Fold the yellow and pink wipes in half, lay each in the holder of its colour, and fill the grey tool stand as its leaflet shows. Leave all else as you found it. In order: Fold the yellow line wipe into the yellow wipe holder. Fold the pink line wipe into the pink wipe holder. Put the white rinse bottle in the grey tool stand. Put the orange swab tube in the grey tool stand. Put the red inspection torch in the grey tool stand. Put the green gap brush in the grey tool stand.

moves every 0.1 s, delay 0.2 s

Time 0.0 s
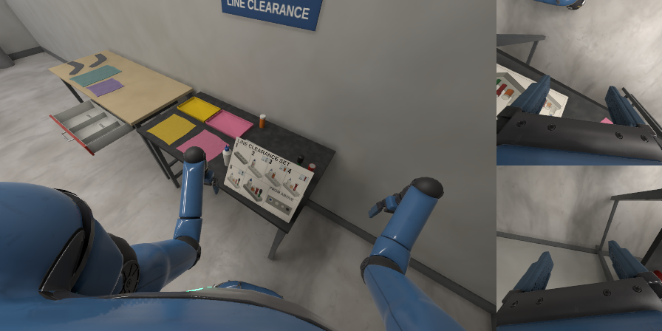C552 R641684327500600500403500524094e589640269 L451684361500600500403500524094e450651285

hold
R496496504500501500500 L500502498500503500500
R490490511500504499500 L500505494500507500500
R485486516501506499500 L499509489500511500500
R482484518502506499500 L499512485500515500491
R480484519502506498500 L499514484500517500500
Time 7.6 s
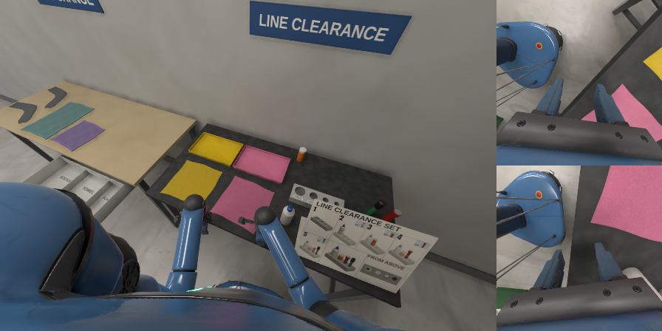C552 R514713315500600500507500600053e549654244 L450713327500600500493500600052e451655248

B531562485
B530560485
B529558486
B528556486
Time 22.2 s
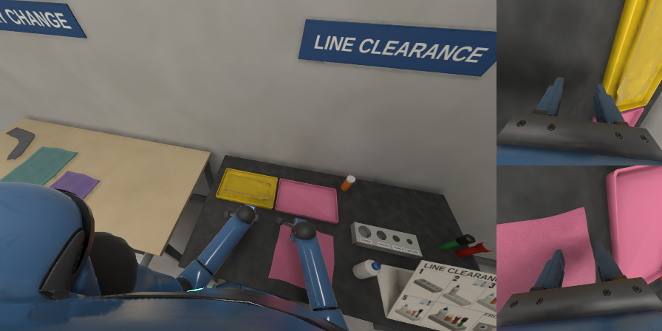C552 R559719323507594532527467591052e555655225 L506719339507594533526466590052e451655258

R537505461488502502500 L541506463487502503500
R538504462488502502500 L540505463487502503500
R536504463488502502500 L538505465488502502500
R534505466489501502500 L536505467488502502500
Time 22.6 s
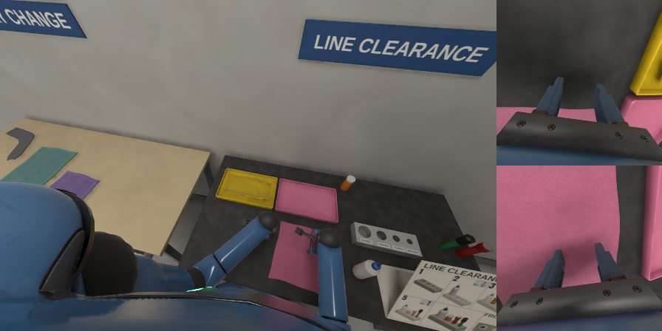C552 R577721304502599513530487594052e552655221 L526721320502599513530487594052e460654265

R526505474491501501500 L528503474490501501500
R518503483493501500500 L519502483494500501500
R509501491 L509502492497500500500
L503500498
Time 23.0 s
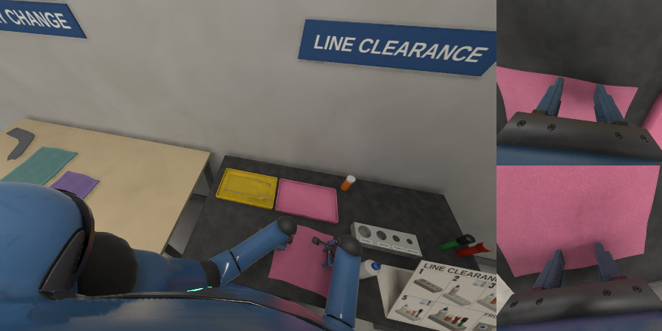C552 R586723294500600501531499595052e550655222 L536723311500600502531499595052e468653268

R500500500 L500499500
hold
hold
hold
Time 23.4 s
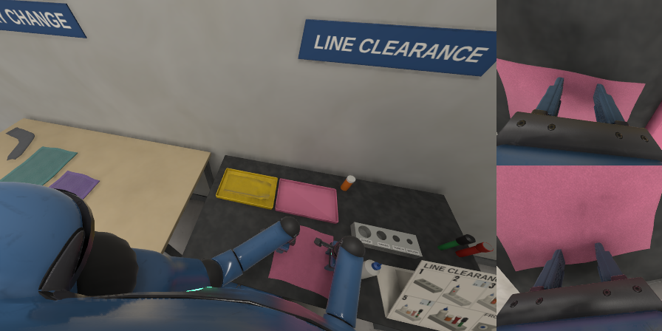C552 R588723293500600501531499595052e551655223 L537723310500600501531499595052e469653269

L501500500
R501500501 L501500500
hold
R500500500
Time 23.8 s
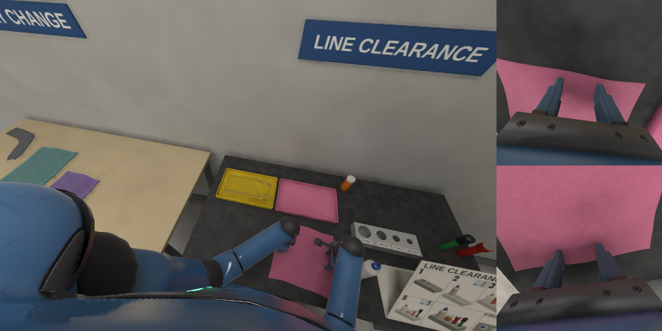C552 R588723293500600500531499595052e551655223 L537723310500600501531499595052e469653269

hold
hold
R501504496500499501500 L501504495499499500500
R502509494500498501500 L501509491499498500500
R501510496 L501511493
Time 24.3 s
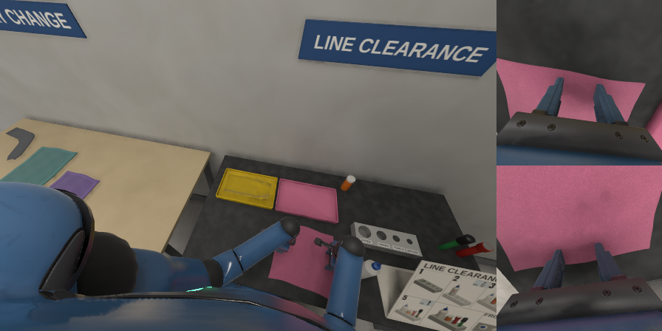C552 R588725292500600500531500595052e550655223 L537724309500600500530500595052e470652269

R500509498 L500510497
R500506499 L500505499
hold
hold
